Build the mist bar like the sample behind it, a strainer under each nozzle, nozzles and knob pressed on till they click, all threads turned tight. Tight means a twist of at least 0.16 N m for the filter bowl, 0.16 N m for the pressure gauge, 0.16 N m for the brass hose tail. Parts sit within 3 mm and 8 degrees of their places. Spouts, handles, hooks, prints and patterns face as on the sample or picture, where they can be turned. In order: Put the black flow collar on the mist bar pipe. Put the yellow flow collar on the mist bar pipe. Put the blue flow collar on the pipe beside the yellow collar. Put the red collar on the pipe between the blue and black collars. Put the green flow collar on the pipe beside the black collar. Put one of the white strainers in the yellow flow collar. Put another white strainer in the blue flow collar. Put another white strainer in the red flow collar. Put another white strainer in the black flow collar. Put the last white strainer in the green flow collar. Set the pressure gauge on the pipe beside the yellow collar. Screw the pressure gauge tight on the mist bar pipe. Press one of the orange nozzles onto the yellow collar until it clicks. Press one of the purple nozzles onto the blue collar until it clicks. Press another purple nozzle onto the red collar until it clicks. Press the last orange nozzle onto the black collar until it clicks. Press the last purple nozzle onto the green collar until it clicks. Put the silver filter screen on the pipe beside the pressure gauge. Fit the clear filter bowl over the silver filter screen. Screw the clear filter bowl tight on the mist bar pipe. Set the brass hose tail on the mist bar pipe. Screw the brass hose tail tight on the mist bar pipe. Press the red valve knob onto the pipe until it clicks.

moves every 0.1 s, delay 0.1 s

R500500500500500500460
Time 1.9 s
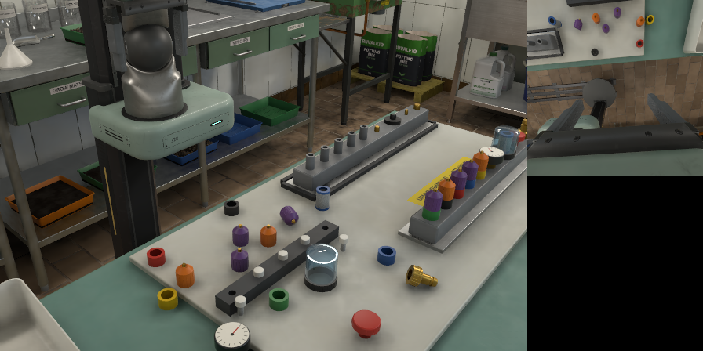C529 R451563460500600500433500425105e431489547

R502504500500500500460
R505510500500500500460
R511520499500500500475
R517531499
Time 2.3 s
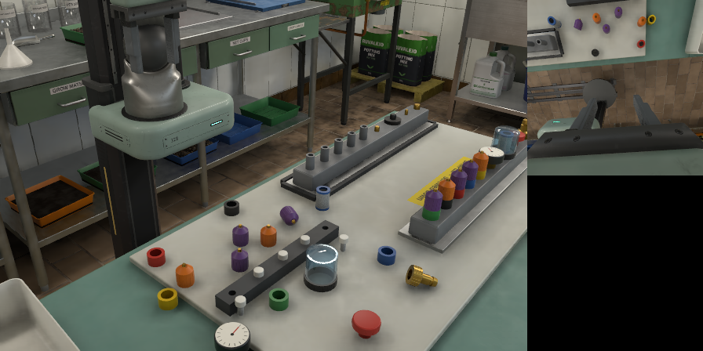C529 R454568460500600500433500425045e432489545

R520539499
R522542499
R523543499
R523543499
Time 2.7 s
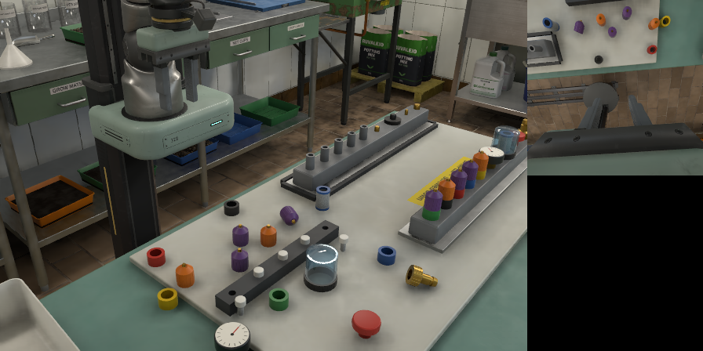C529 R463586460500600500433500425045e437491538

R522543499
R522542499
R522542499
R523542499
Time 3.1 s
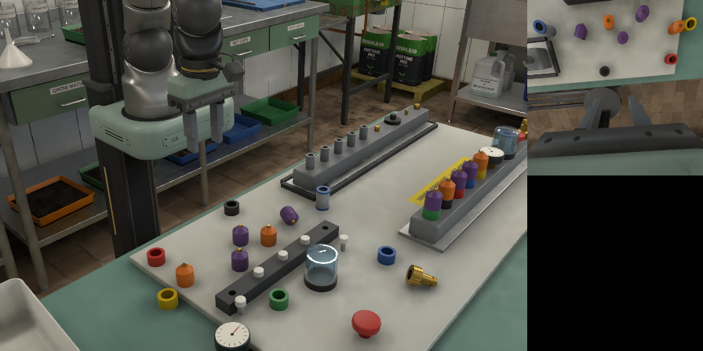C529 R473605459500600500433500425045e444495528

R521540499
R517536499
R511528500
R506518500
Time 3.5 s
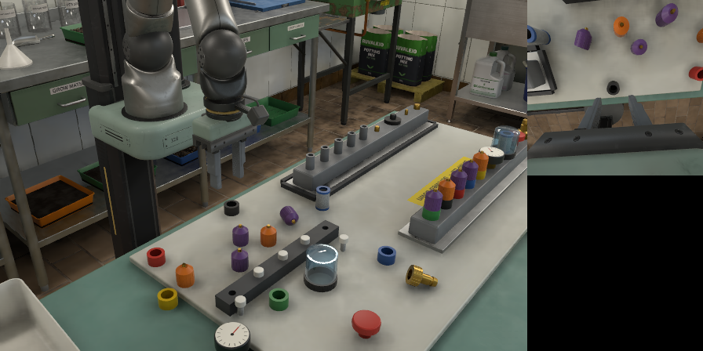C529 R481622459500600500433500425045e452501519

R502509500
hold
hold
R500501500
R500506500
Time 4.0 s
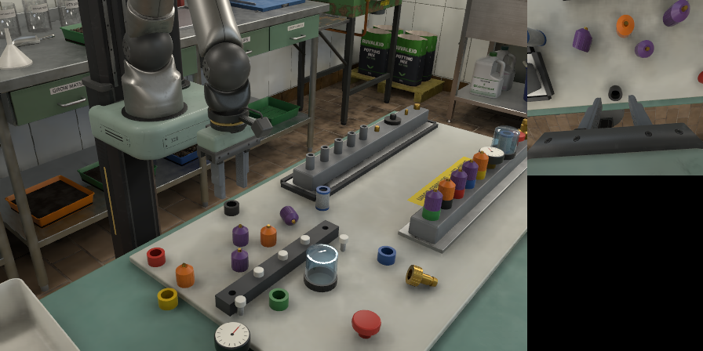C529 R481624459500600500433500425045e453502518

R500511500
R500516500
R500520500
R500517500
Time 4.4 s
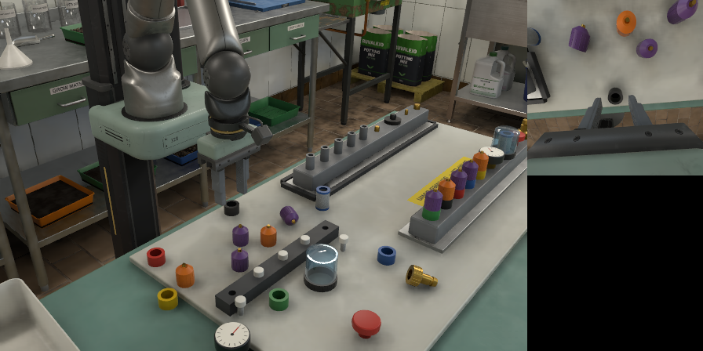C529 R481631459500600500433500425045e455505514

R500511499
R500505500
hold
R500500500
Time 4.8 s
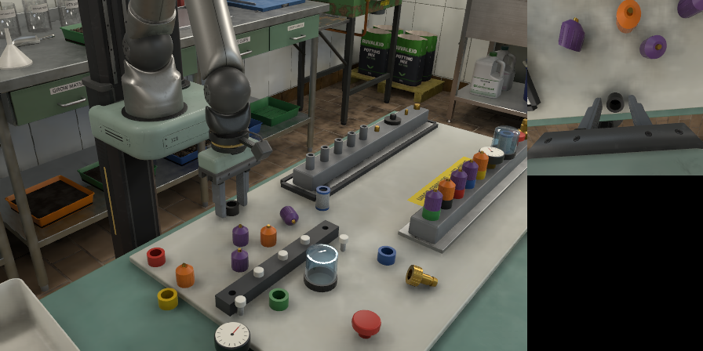C529 R481634459500600500433500425045e456506512

hold
R500500500501500500460
R500500500500500500460
R500500500500500500463
hold
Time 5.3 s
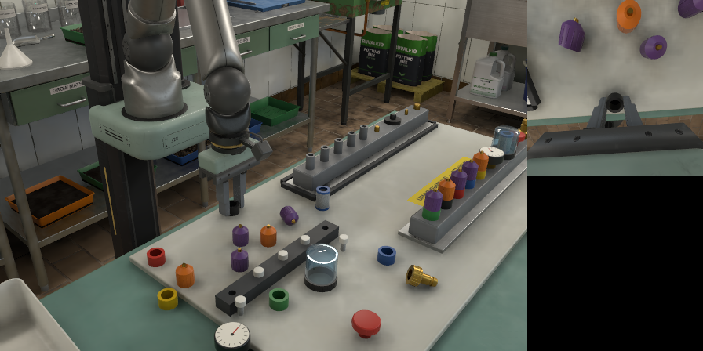C529 R481634459500600500433500425027e456506512

hold
hold
R500492500
R502484501
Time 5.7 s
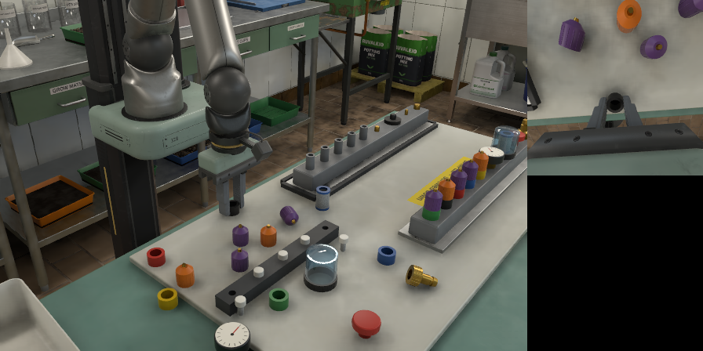C529 R481632459500600500433500425027e455506513

R511477508500496500500
R523475515500492500500
R532475522500488500500
R537477526500484500500
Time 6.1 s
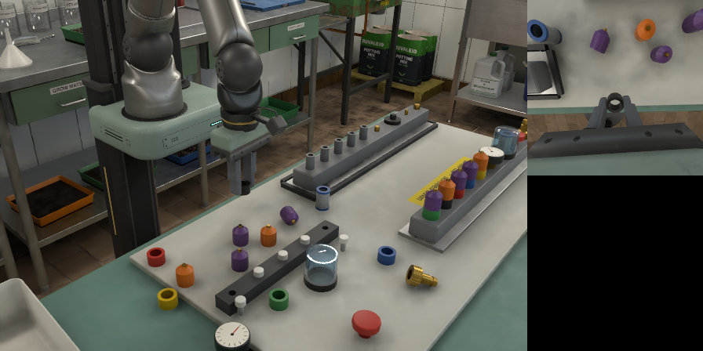C529 R492621467500600500445500417027e455501521

R540478527500483500500
R540478527500483500500
R540479527500482500500
R540479528501482500500
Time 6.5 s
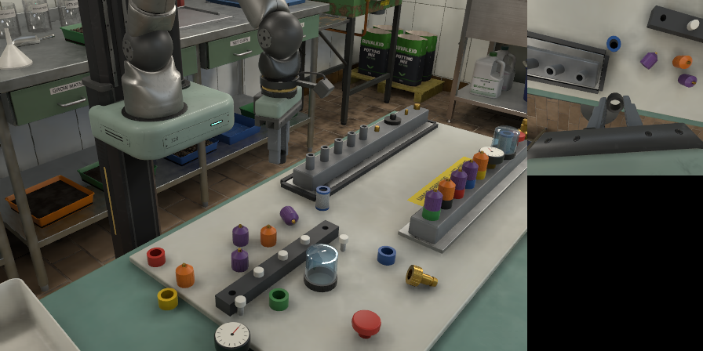C529 R510611480500600500470500405027e457499529

R541483528501483500500
R540488527500484500500
R533502523500488500500
R523514516500492500500
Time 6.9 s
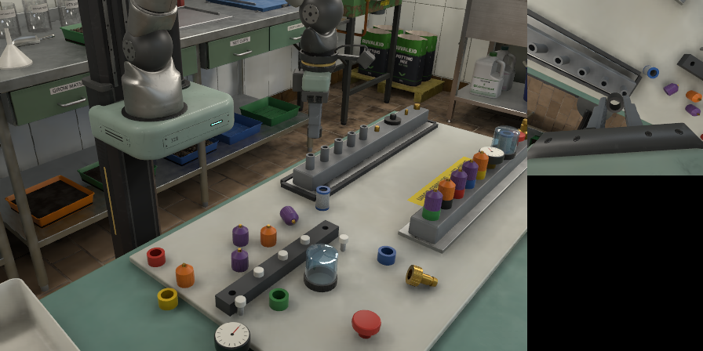C529 R525609491499600500490500400027e461499532

R512518508
R503514502
R499508500
hold
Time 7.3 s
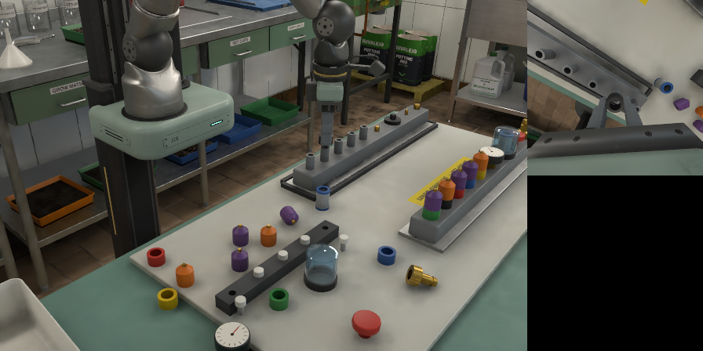C529 R527614492500600500492500400027e465502530

R500500500
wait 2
R500501500
R500503499
R500505499
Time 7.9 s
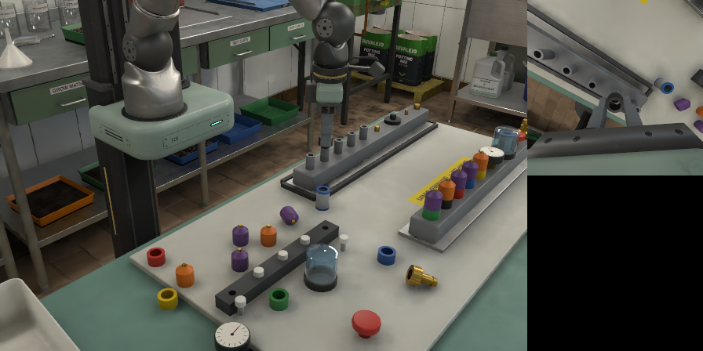C529 R527614492500600500492500400027e465502530

R499505500
R499505500
R500505500
R500506500
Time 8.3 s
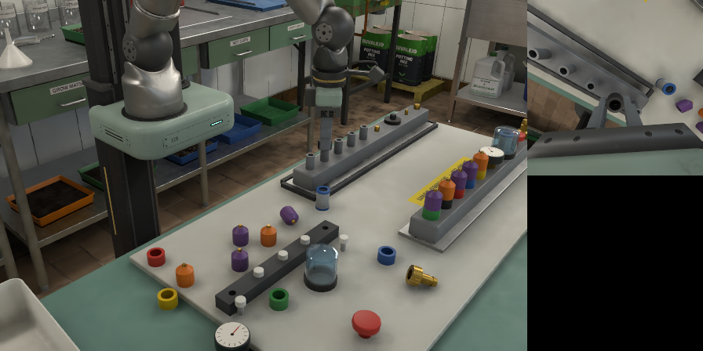C529 R527616492500600500492500400027e466503529

R500506500
R500505500
R500505500
R500506500
